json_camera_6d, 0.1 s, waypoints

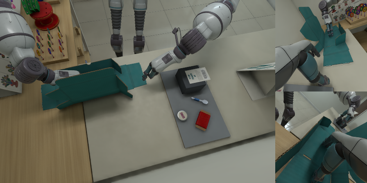R -315 -17 862, 2 51 86, 95 -28 14, 119, tips 21 -15 151, 29 129 154, 5 130 154. L 81 -94 855, -23 38 90, 80 -45 40, 61, tips 24 -3 154, 21 -115 155, 8 -55 93. Base. Camera 1633, 4 -40 -92
{"right": {"position": [-0.315, -0.017, 0.862], "rotation": [-0.312, -0.811, 0.494, 0.950, -0.280, 0.140], "gripper": 0.119, "thumb": [0.021, -0.015, 0.151], "index": [0.029, 0.129, 0.154], "middle": [0.005, 0.130, 0.154]}, "left": {"position": [0.081, -0.094, 0.855], "rotation": [-0.557, -0.806, 0.200, 0.798, -0.452, 0.398], "gripper": 0.061, "thumb": [0.024, -0.003, 0.154], "index": [0.021, -0.115, 0.155], "middle": [0.008, -0.055, 0.093]}, "base": [0.000, 0.000, 0.000]}

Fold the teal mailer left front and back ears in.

{"right": {"position": [-0.317, -0.014, 0.870], "rotation": [-0.315, -0.814, 0.489, 0.949, -0.281, 0.143], "gripper": 0.119, "thumb": [0.022, -0.014, 0.152], "index": [0.030, 0.131, 0.154], "middle": [0.006, 0.130, 0.154]}, "left": {"position": [0.060, -0.084, 0.837], "rotation": [-0.710, -0.701, 0.059, 0.644, -0.613, 0.457], "gripper": 0.082, "thumb": [0.022, 0.014, 0.152], "index": [0.022, -0.129, 0.153], "middle": [0.008, -0.054, 0.092]}, "base": [0.000, 0.000, -0.001]}
